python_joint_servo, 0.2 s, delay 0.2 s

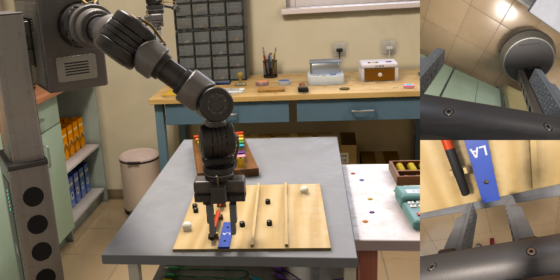R joints 77 98 -120 78 -48 10 -163, 181 -760 855, 0 -1 -100, 83 -56 0, 37. L joints 129 38 -124 109 -73 26 136, 498 308 1156, 0 0 -100, -34 -94 0, 110. Torso joints 810. Base. Camera -385 -1871 1413, 43 86 -27, 89 -46 -7
right.servo_j([1.351, 1.719, -2.100, 1.358, -0.840, 0.168, -2.852])
right.gripper.move(0.037)
left.servo_j([2.259, 0.663, -2.163, 1.906, -1.272, 0.453, 2.377])
left.gripper.move(0.110)
torso.move(0.810)
base.move(0.000, 0.000, 0.000)

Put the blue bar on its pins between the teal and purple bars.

right.servo_j([1.260, 1.648, -2.169, 1.331, -0.688, 0.185, -2.783])
left.servo_j([2.259, 0.663, -2.163, 1.908, -1.271, 0.451, 2.379])
